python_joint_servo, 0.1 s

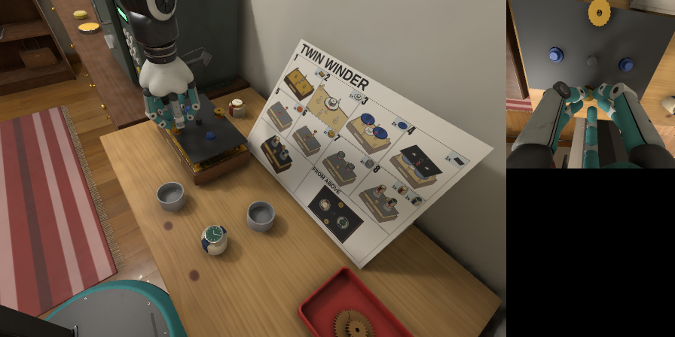R joints -32 46 110 0 23 161, 467 261 120, 0 0 -100, -62 -79 0, 23, tips 0 -18 145, 16 -4 144, 13 13 146, -11 19 146, -20 -6 146. Torso joints 861. Camera 396 -240 505, 33 57 -76, 89 -45 5
arm.servo_j([-0.567, 0.799, 1.927, 0.003, 0.408, 2.802])
arm.gripper.move(0.023)
arm.move_thumb(0.000, -0.018, 0.145)
arm.move_index(0.016, -0.004, 0.144)
arm.move_middle(0.013, 0.013, 0.146)
arm.move_ring(-0.011, 0.019, 0.146)
arm.move_little(-0.020, -0.006, 0.146)
torso.move(0.861)

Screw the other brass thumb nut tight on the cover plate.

arm.servo_j([-0.476, 0.759, 1.962, 0.005, 0.415, 2.518])
arm.gripper.move(0.041)
arm.move_thumb(0.000, -0.029, 0.146)
arm.move_index(0.028, -0.008, 0.146)
arm.move_middle(0.018, 0.023, 0.147)
arm.move_ring(-0.018, 0.026, 0.146)
arm.move_little(-0.029, -0.009, 0.146)
